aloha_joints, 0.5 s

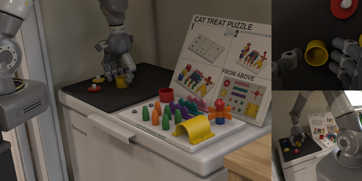R joints 15 32 12 107 -22 48 -80, 583 -52 42, 0 0 -100, 36 93 0, 61, tips 0 -43 176, 30 41 178, 0 41 178, -30 41 178. Torso joints 743. Base. Camera -756 -1031 591, 77 53 -35, 54 -84 -9
[0.269, 0.559, 0.209, 1.872, -0.386, 0.846, -1.388, 0.40, 0.000, -0.043, 0.176, 0.030, 0.041, 0.178, 0.000, 0.041, 0.178, -0.030, 0.041, 0.178, 0.743, 0.000, 0.000, 0.000]

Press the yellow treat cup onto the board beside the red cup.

[0.269, 0.558, 0.209, 1.872, -0.385, 0.846, -1.388, 0.29, 0.000, -0.035, 0.176, 0.030, 0.033, 0.178, 0.000, 0.032, 0.178, -0.030, 0.033, 0.178, 0.743, 0.000, 0.000, 0.000]
